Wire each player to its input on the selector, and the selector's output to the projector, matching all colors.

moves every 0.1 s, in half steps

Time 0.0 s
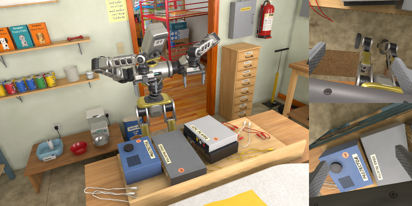C527 R472632539500600500598500519110e403587558 L548638568500600500402500481110e590581627

hold
B505500506
B518500520
B534501536
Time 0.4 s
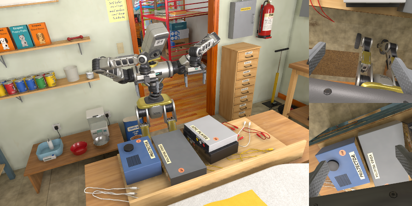C527 R476632535500600499597500522110e405587554 L551638567500600499403500477110e591581627

R504504493 B542502545
B539502542
L500500503 B526501528
hold
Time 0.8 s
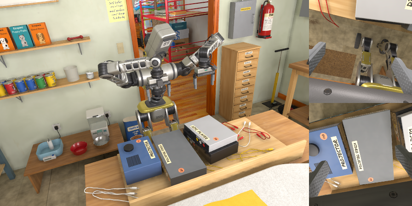C527 R491632520500600500595500532110e420587531 L563639560500600500405500467110e596581625

hold
hold
hold
hold
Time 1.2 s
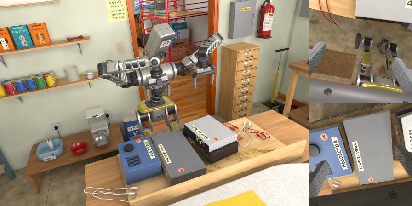C527 R490632521500600500595500532110e420587531 L562638561500600500405500468110e596581625

hold
hold
R500504500 L500504500
R500516500e500514500 L500516500e500514500
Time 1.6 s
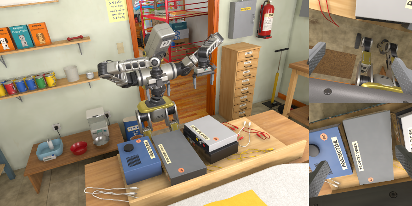C527 R490633521500600500595500532110e420587531 L562639561500600500405500468110e596581625

R500530500e500532500 L500530500e500532500
R500540500e500542500 L500540500e500542500
R500536500e502540501 L500536500e500540500
R500526500e502528501 L500526500e499528502
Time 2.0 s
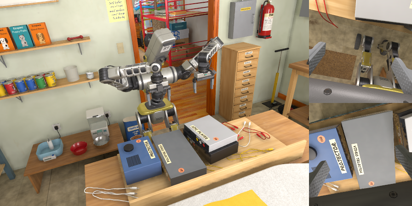C527 R490641521500600500595500532110e420595531 L562647561500600500405500468110e596589625

hold
hold
hold
hold
hold
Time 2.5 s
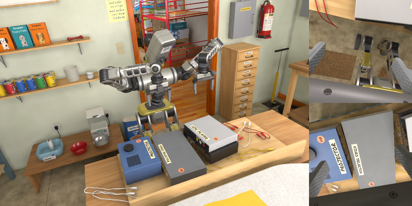C527 R490641521500600500595500532110e420596531 L562647561500600500405500468110e596590625

E487508
E464521
E443533
E440535
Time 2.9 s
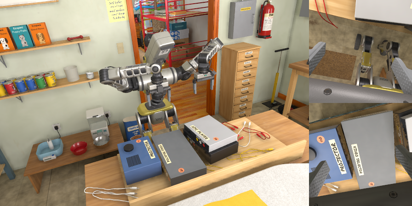C527 R490641521500600500595500532110e420596531 L562647561500600500405500468110e596590625

E458525
hold
hold
hold
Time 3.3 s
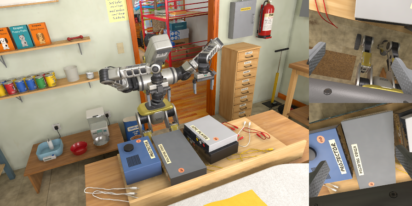C527 R490641521500600500595500532110e420596531 L562647561500600500405500468110e596590625

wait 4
L501500498
L502500494497498501500
L507500490492498503500
L509498484490498504500
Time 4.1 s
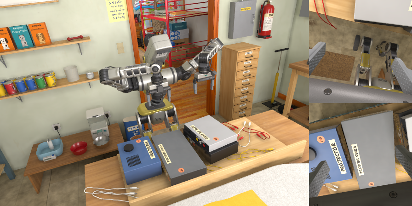C527 R490641521500600500595500532110e420596531 L563647560499600497406498467110e596591626

L513498479485496504500e504504515
L516496472482494507500e505504519
L520494467479494508500e508510523
L526492463475494509500e509514524
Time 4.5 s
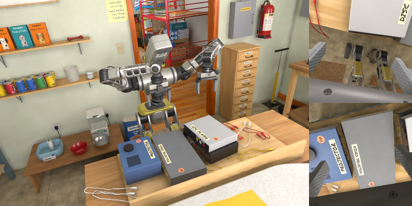C527 R490641521500600500595500532110e420596531 L565647556495599487407491465110e598592629

L530490461471494507500e511518526
L533486458468492508500e512520529
L539482454466492509500e513524531
L547478451461492510500e513526531
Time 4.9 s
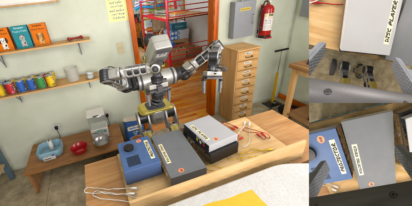C527 R490641521500600500595500532110e420596531 L573644546490592462410475464110e600597635

L553476451457492508500e513530531
L558472451456490507500e514534532
L562468452454490506500e515540530
L567466455452490506500e515544530
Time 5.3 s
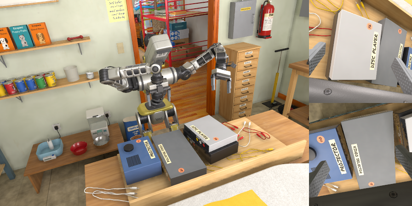C527 R490641521500600500595500532110e420596531 L585638535488575434414459469110e603604642

L570464458449490502500e514548528
L573460462447490501500e515552526
L573460466445490501500e515556522
L573460470446490499500e514558519
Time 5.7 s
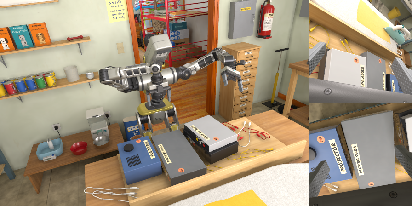C527 R490641521500600500595500532110e420596531 L601630527493544411417447481110e606615648

L569462477445490496500e512562512
L562464481443490495500e512566507
L555466484442492493500e512566498
L544468488443492491500e510564491
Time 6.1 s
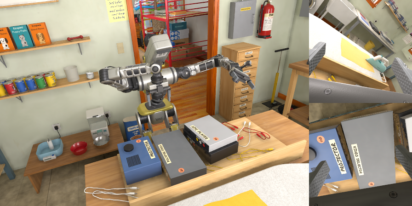C527 R490641521500600500595500532110e420596531 L614622523499504400416446498110e609629649

L534470491443492491500
L518472494443492491500e508562475
L505476498443494486500e505560467
L492468499445492472500e504560456
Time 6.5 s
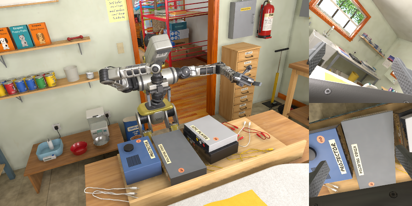C527 R490641521500600500595500532110e420596531 L619616521503463407411456514110e611643644

L484466497453490458500e502552455
L476468494463488449500
L469474491472488444500
L459482489475490441500
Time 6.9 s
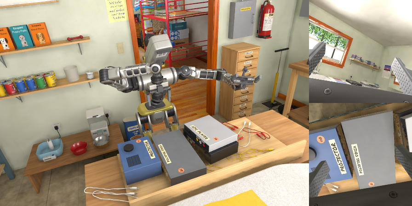C527 R490641521500600500595500532110e420596531 L614610520492439421401494515110e611652634

L450488485477492442500
L440498479478494440500
L432506475480496439500
L427516473480498439500
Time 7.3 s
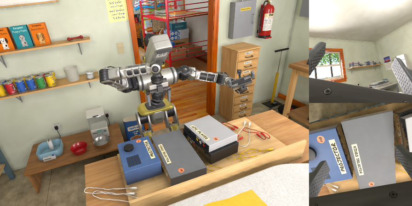C527 R490641521500600500595500532110e420596531 L601609516467436431408539508110e610656624

L422524469483500438500e492510447
L417534465485500437500e490508446
L418542463486502435500e490500448
L421548462489504434500e489496445
